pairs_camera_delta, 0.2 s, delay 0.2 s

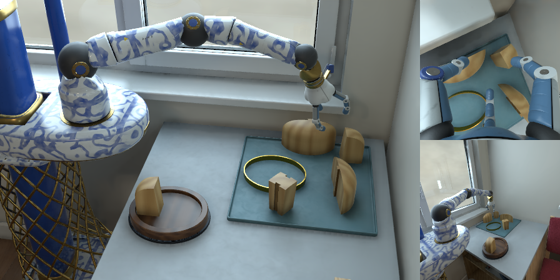R 372 -79 1746, 42 62 67, 42 52 -74, 84, tips 0 -50 146, 43 25 146, -44 25 146. Base. Camera 1112, -2 -82 -57

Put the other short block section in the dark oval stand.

position x=+0 y=+0 z=+0 rotation rx=+0.0 ry=+0.0 rz=-0.1 grip=-1 thumb thumb_x=+0 thumb_y=+0 thumb_z=+0 index index_x=+0 index_y=+0 index_z=+0 middle middle_x=+0 middle_y=+0 middle_z=+0 | base forward=+21 left=+0 turn_left=+0.0
